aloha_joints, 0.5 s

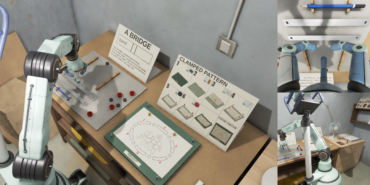R joints -41 25 89 -9 58 -17, 395 345 84, 1 0 -100, 46 89 1, 41, tips 0 -29 133, 25 14 133, -25 14 132. Torso joints 149. Base. Camera -50 -574 1147, 44 45 -78, 72 -70 1
[-0.717, 0.430, 1.546, -0.156, 1.014, -0.304, 0.29, 0.000, -0.029, 0.133, 0.025, 0.014, 0.133, -0.025, 0.014, 0.132, 0.149, 0.000, 0.000, 0.000]

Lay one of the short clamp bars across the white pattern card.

[-0.717, 0.471, 1.602, -0.160, 0.926, -0.289, 0.29, 0.000, -0.029, 0.133, 0.025, 0.014, 0.132, -0.025, 0.014, 0.132, 0.149, 0.000, 0.000, 0.000]
